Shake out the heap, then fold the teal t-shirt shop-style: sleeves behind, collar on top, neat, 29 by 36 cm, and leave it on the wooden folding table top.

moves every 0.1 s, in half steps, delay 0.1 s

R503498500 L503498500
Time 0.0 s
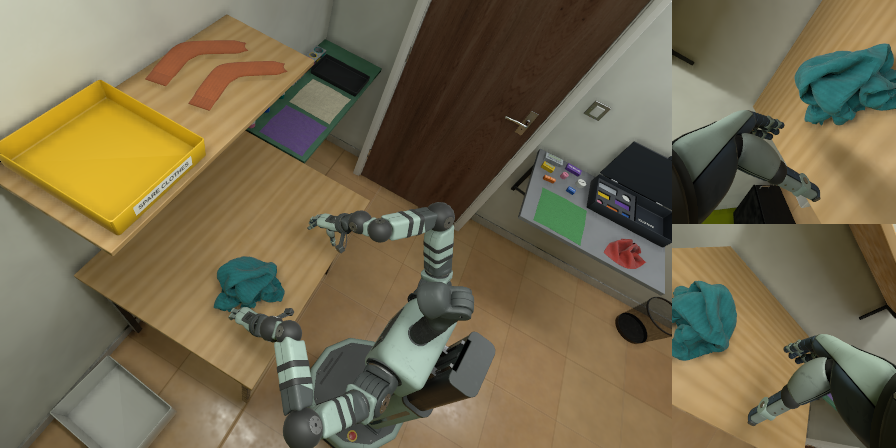C556 R545773412499600500420499559081t513490603i518589604m503590605r489590602e630728410 L492808344501600500581499441081t513510603i518411604m503411605r489410602e531748266

L501496510
L498492527
L495488551500502500500
R504500502 L492486570500504500500
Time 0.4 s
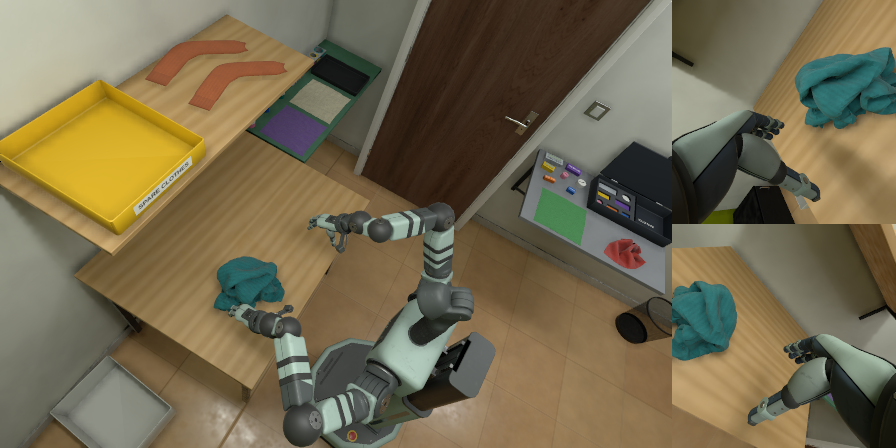C556 R545773412499600500420499559081t513490603i518589604m503590605r489590602e630728410 L491807348501600500581499441081t513510603i518411604m503411605r489410602e531747269

L490484580
L488482584501504501500
L488484582
L490488580501504501500
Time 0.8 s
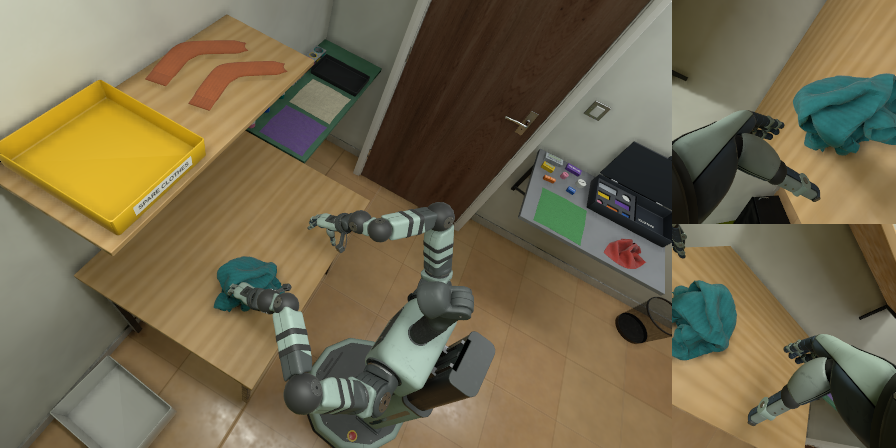C556 R545773412499600500420499559081t513490603i518589604m503590605r489590602e630728410 L488804365501600500579499439081t513510603i518411604m503411605r489410602e530743284

L493496580
L494506582
L497518576
L499528566
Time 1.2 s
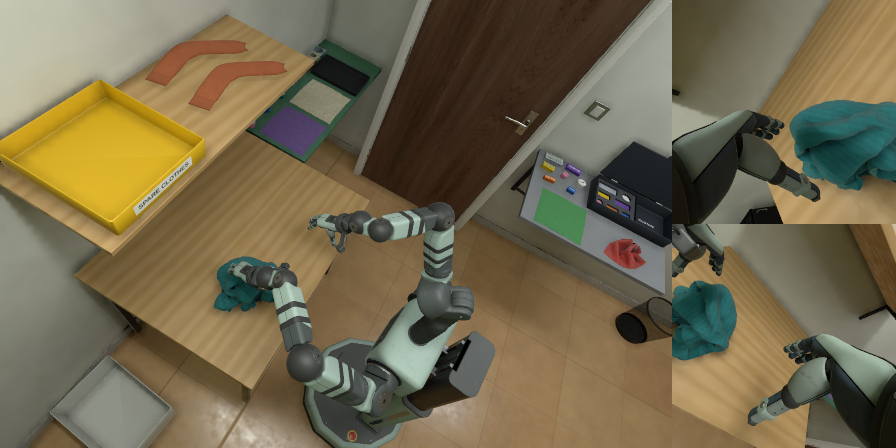C556 R545773412499600500420499559081t513490603i518589604m503590605r489590602e630728410 L486804382501600500578499438081t513510603i518411604m503411605r489410602e531743302

L500542550
L500558530
L499570514
L501578504e474542513
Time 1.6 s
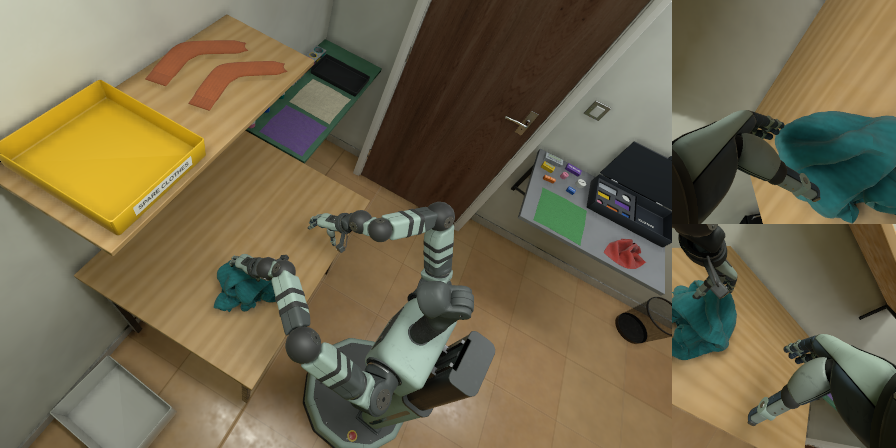C556 R545773412499600500420499559081t513490603i518589604m503590605r489590602e630728410 L486814392500600500578500438081t513510603i518411604m503411605r489410602e530748313

L503572500
L501556499
L501534499
hold
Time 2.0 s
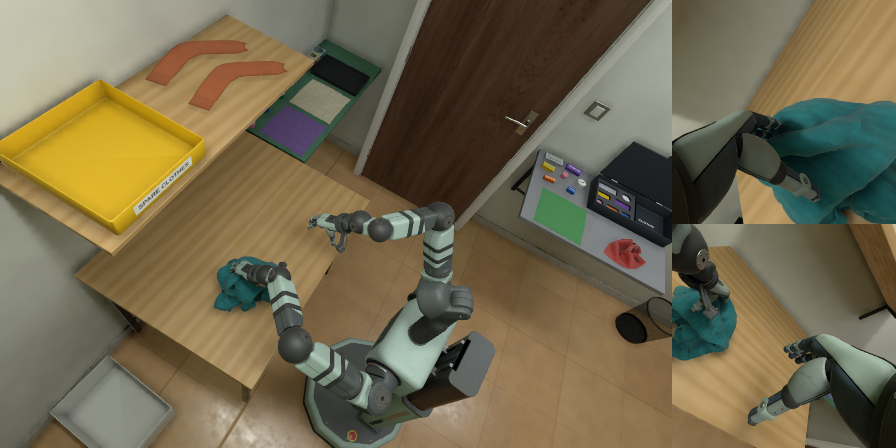C556 R545773412499600500420500559081t513490603i518589604m503590605r489590602e630728410 L485828392500600500578500438081t513510603i518411604m503411605r489410602e526755315

L503500497
hold
hold
hold
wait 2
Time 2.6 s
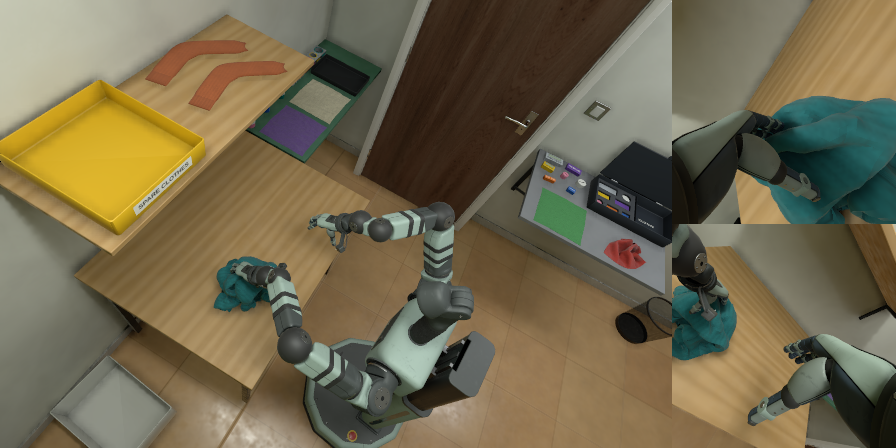C556 R545773412499600500420499559081t513490603i518589604m503590605r489590602e630728410 L486829392500600500578500438081t513510603i518411604m503411605r489410602e525755315

L503496497
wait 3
Lt500498501i500502501m500502500r500502500
Lt500496501i500505501m500505500r500505500
Lt500496501r500505500
Lt500496501i500505500m500505500r500505500
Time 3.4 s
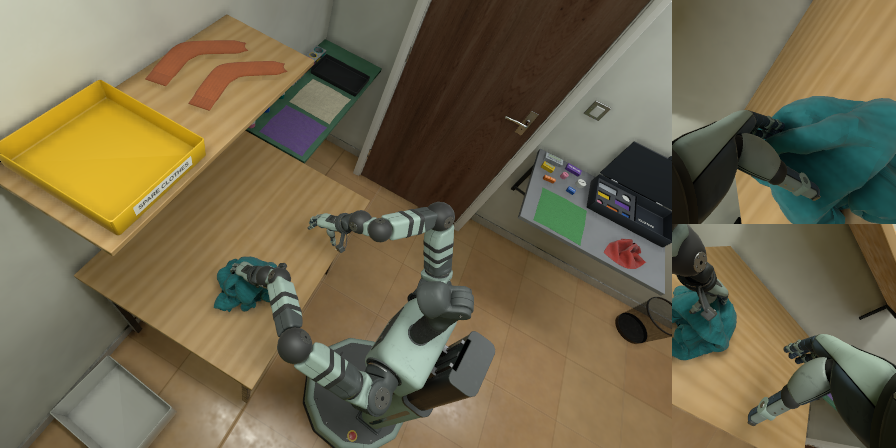C556 R545773412499600500420500559081t513490603i518589604m503590605r489590602e630728410 L486829392500600500578500438081t513508604i518413605m503412605r490412602e525755315

Lt500494500i500505500m500505500r500505500
Li500505500m500505500r500505500
Lt500496500i500505500m500505500r500505500
Lt500496500i500505500m500505500r500505500
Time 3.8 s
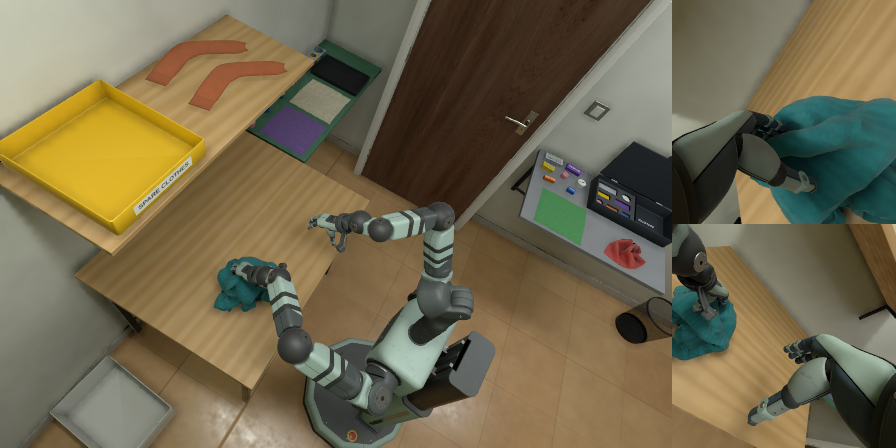C556 R545773412499600500420499559081t513490603i518589604m503590605r489590602e630728410 L486829392500600500578500438070t513502605i518420605m503419605r490418602e525755315

Lt500495500i500505500m500505500r500505500
Li500505500m500505500r500505500
Lt500496500i500505500m500505500r500505500
Lt500495500i500505500m500505500r500505500
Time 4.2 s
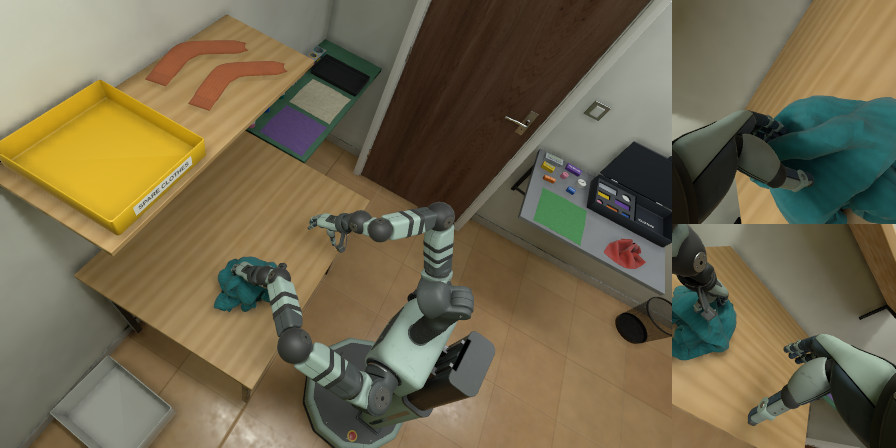C556 R545773412499600500420499559081t513490603i518589604m503590605r489590602e630728410 L486829392500600500578500438059t513497605i518426605m503425605r490424602e525755315

Li500505500m500505500r500505500
Lt500496500i500505500m500505500r500505500
Lt500496500i500505500m500505500r500505500
Lt500496500i500505500m500505500r500505500
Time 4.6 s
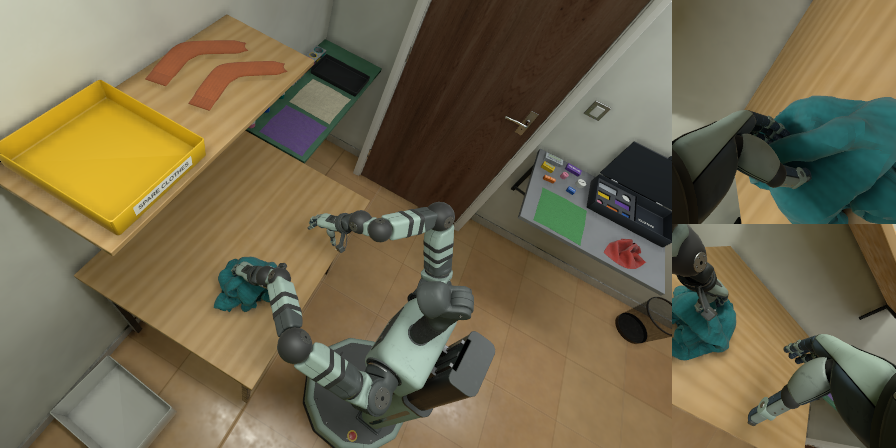C556 R545773412499600500420499559081t513490603i518589604m503590605r489590602e630728410 L486829392500600500578500438049t513493605i517432605m504430605r490430602e525755315

Lt500496500i500505500m500505500r500505500
Lt500496500i500505500m500505500r500505500
Lt500496500i500505500m500505500r500505500
Lt500496500i500505500m500505500r500505500
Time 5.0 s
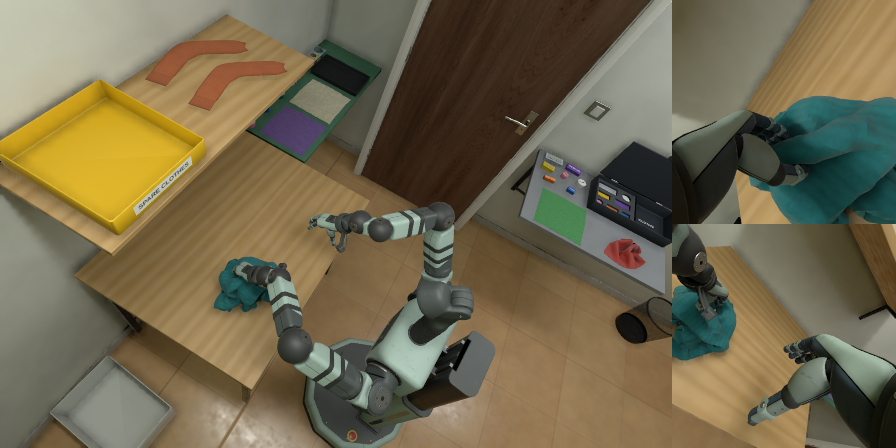C556 R545773412499600500420499559081t513490603i518589604m503590605r489590602e630728410 L486829392500600500578500438038t513488605i517438605m504436605r490435602e525755315

Lt500496500i500505500m500505500r500505500
Lt500495500i500505500m500505500r500505500
Lt500495500i500505500m500505500r500505500
Lt500495500i500505500m500505500r500505500
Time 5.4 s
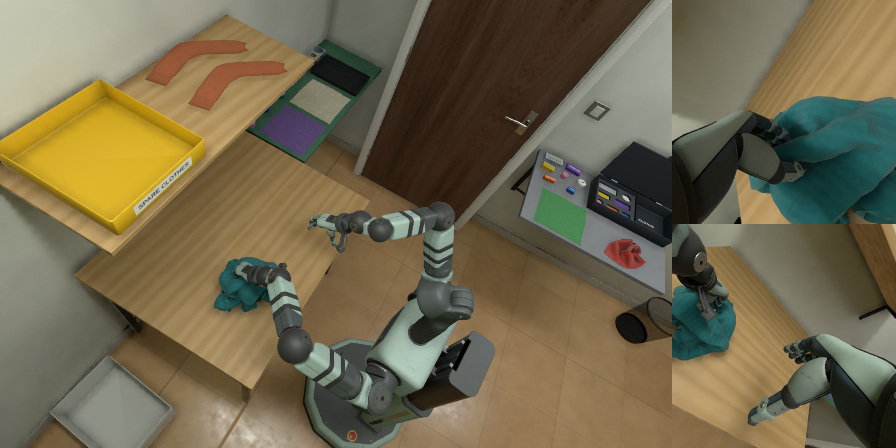C556 R545773412499600500420499559081t513490603i518589604m503590605r489590602e630728410 L486829392500600500578500438028t513484605i517444605m504442605r490441602e525755315

Lt500495500i500505500m500505500r500505500
Lt500495500i500505500m500505500r500505500
Lt500495500i500505500m500505500r500505500
Lt499495500i500506500m500505500r500505500
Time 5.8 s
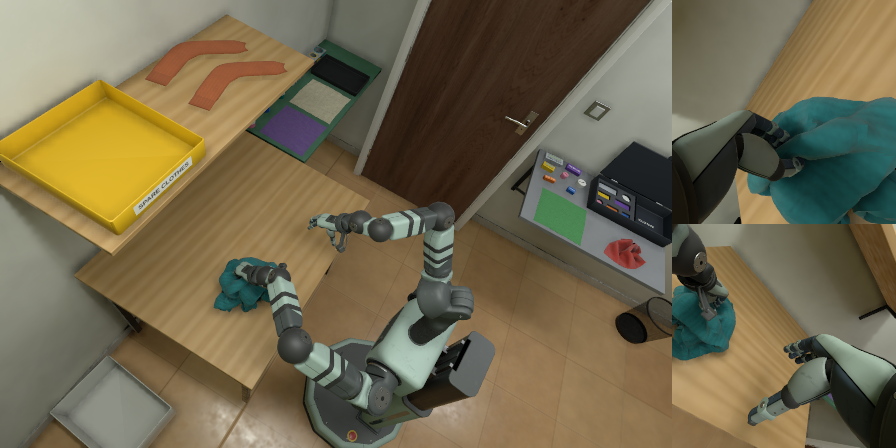C556 R545773412499600500420499559081t513490603i518589604m503590605r489590602e630728410 L486829392500600500578500438016t513478605i517450606m504448605r490447602e525755315

Lt499495500i500506500m500505500r500505500
Lt500494500i500506500m500505500r500505500
Lt500494500i500507499m500506500r500506500
Lt500493500i500506498m500506500r500506500
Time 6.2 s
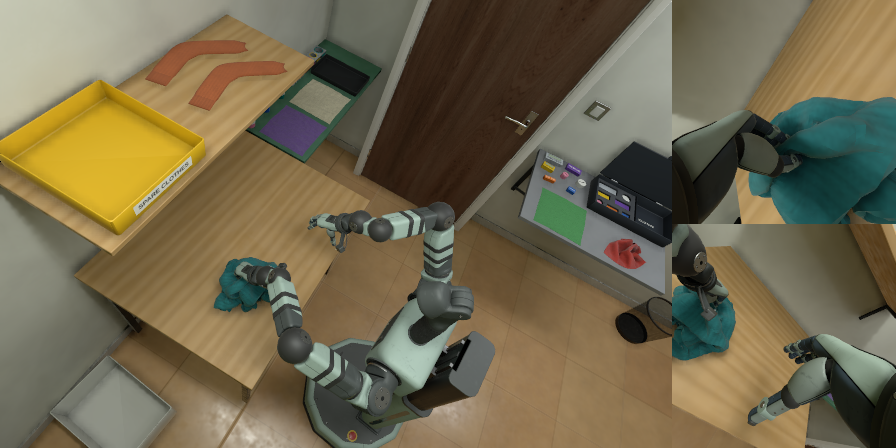C556 R545773412499600500420499559081t513490603i518589604m503590605r489590602e630728410 L486829392500600500578500438006t513473605i518456606m504454606r490452602e525755315

Lt500492499m500506499r500506500
Lt501489497i499505498m500503498r500507499
Lt502475490i498514494m500507496
Lt504465481i497521489m501511493
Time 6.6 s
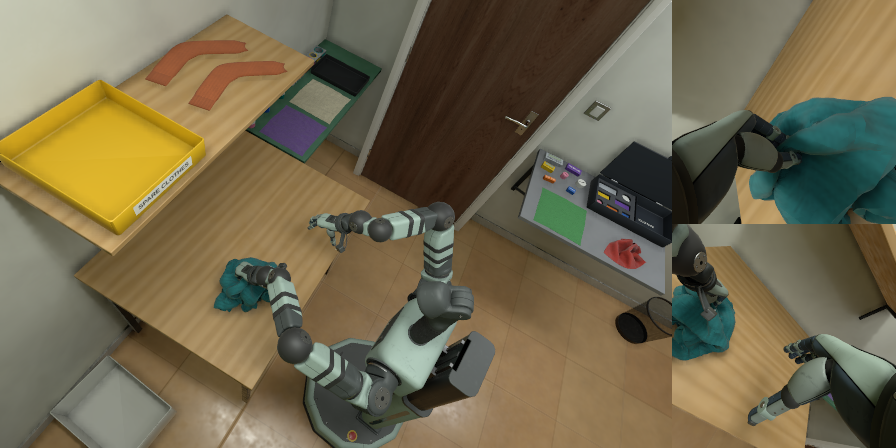C556 R545773412499600500420499559081t513490603i518589604m503590605r489590602e630728410 L486829392500600500578500438001t513471606i518457606m503458606r489459603e525755315

Lt505462479i497523488
Lm502511494
hold
Lm502512494
hold
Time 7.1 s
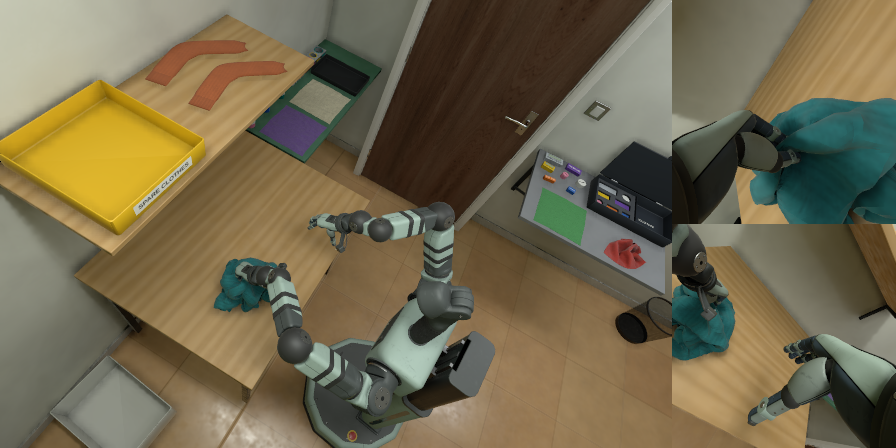C556 R545773412499600500420499559081t513490603i518589604m503590605r489590602e630728410 L486829392500600500578500438000t512470605i518458606m502458606r489461602e525755315

hold
Lt505462479
Li496523487
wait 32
R510502510501498501500 L503478500501500501500
R519504523501494504500 L504456499
R531506539503490506500 L507428499501500504500
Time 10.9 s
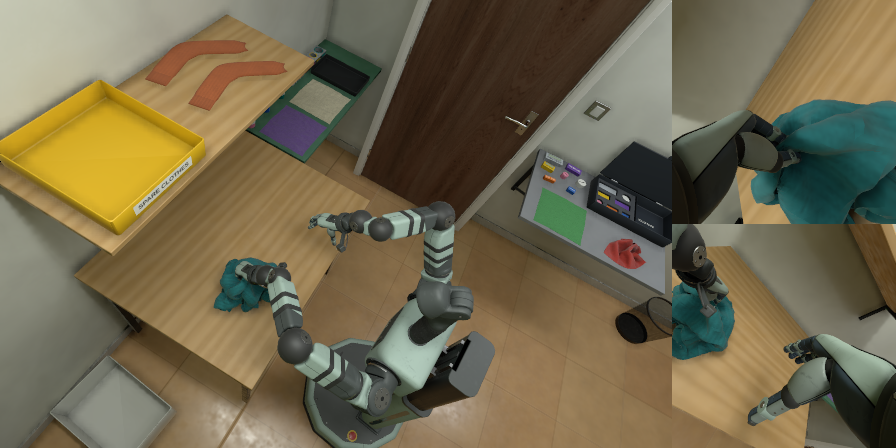C556 R546774413499600501419499558081t513490603i518589604m503590605r489590602e631728411 L486826392500600501578501438000t513470605i519458606m502459606r489461602e526754315

R541506550504488507500 L507408502503500506500
R543508555505486509500 L507398502504502504500
R542510557505486509500 L507398499504502504500
R539510554504486507500 L506400497503500506500
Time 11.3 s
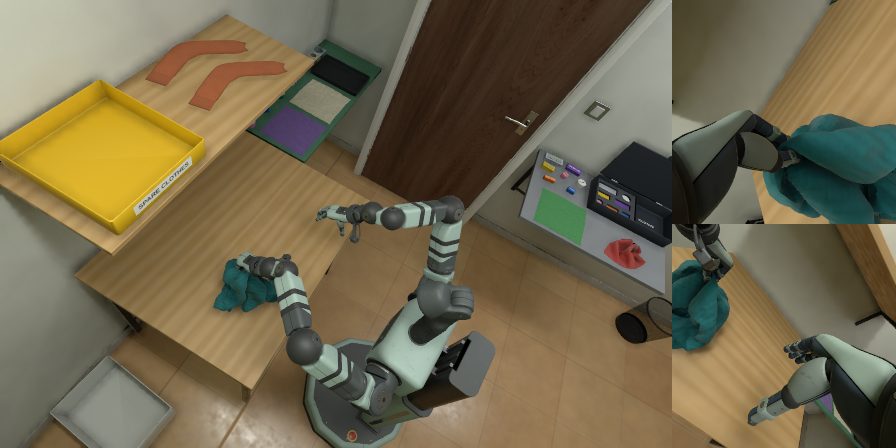C556 R553775424493600503414492551081t513490603i518589604m503590605r489590602e642732420 L487807392497600503578504437000t513470605i519458606m502459606r489461602e530747312

R539510551504486507500 L507400499503500506500
R536512548504486507500 L508402500505502506500e524476499
R531512542505486509500 L511400500508504509500
R521514535505486512500 L511402500511504512500
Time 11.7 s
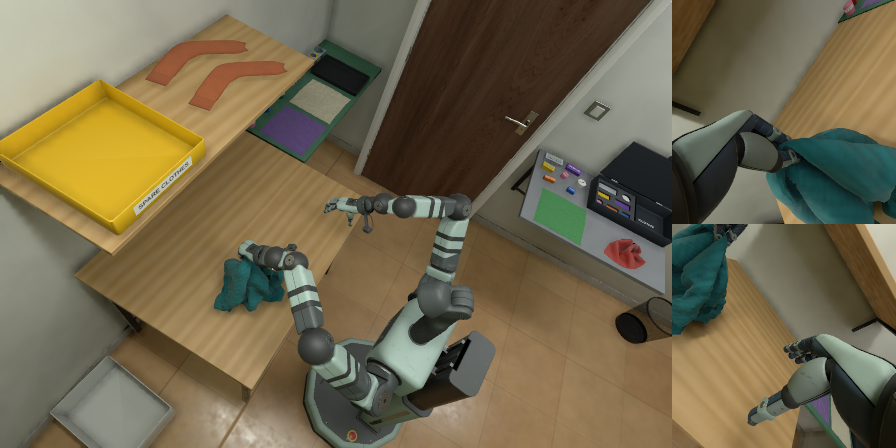C556 R561778436487599505410486541081t513490603i518589604m503590605r489590602e654739429 L488786393492600506577510437000t513470605i519458606m502459606r489461602e537739311

R517516528504484513500 L515400502515506516500
R515518525504484513500 L517402503516506518500
R513518523504484513500 L517400503516506518500
R512518524504484513500 L517402503516506518500
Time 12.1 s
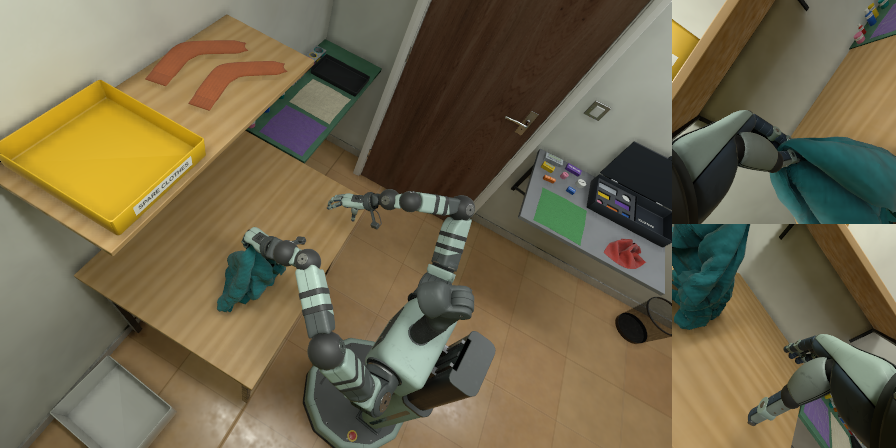C556 R564782442477597506408476530081t513490603i518589604m503590605r489590602e664749436 L490765394481597517572525436000t513470605i519458606m502459606r489461602e542733307

R513520526501484513500 L518402505516506518500
R512518524501486513500 L518402505516506518500
R513518523504486513500 L517402503516506518500
R513518523504484513500 L515404502516506518500
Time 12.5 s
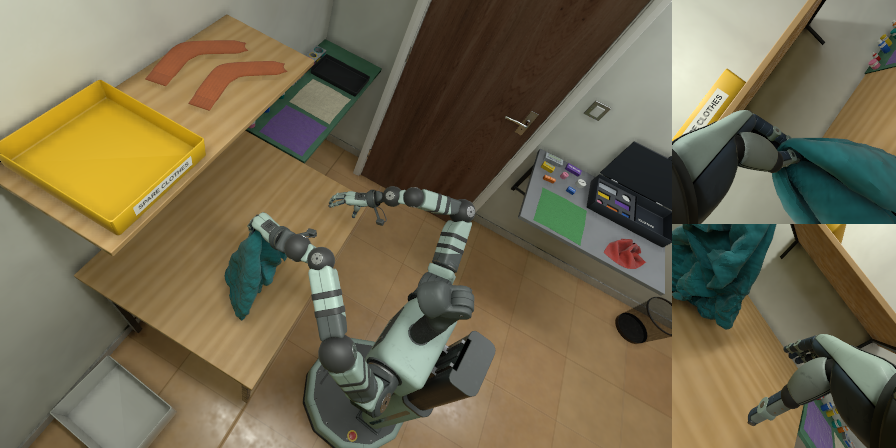C556 R566786448468595505407467519081t513490603i518589604m503590605r489590602e671760440 L493745396470591529565542437000t513470605i519458606m502459606r489462602e548729305

R512520522504484513500 L515402502516506518500
R509518519502484514500 L517404503518506516500
R506518516502484514500 L517404503519506518500
R504518510499482514500 L518404505521504519500
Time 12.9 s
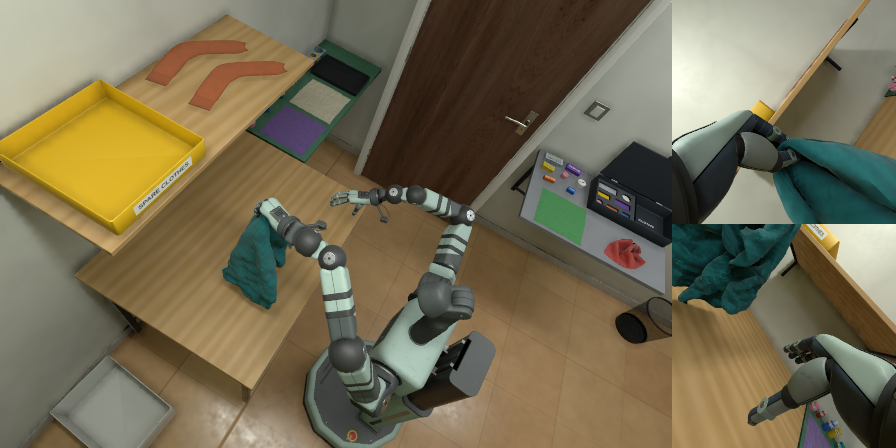C556 R568790453458591503410458507081t513490603i518589604m503590605r489590602e677771442 L496724398461582541556557440000t513470605i519458606m502459606r489462602e553726304

R501518504499482514500 L518404505522504518500e511498515
R500518503498482515500 L518404505523504519500
R499518501498480515500 L517408506523504519500
R499520501499480514500 L517404506523504519500
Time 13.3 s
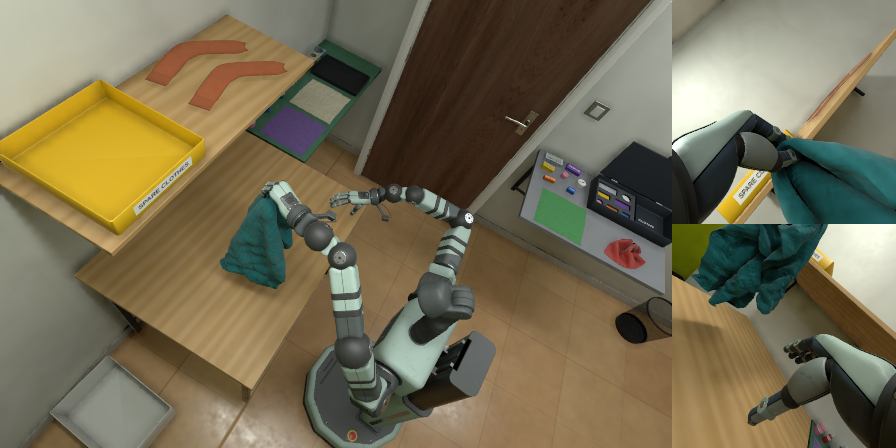C556 R568794455448586496415448496081t513490603i518589604m503590605r489590602e680778443 L500703401452569555546573449000t513470605i519458605m502459606r489462602e557725306

R499518501499480514500 L517404506523504519500
R499518501497480514500 L518404508523504519500
R497518500497482514500 L517410506522504518500
R497514500498486513500 L513426505518502516500
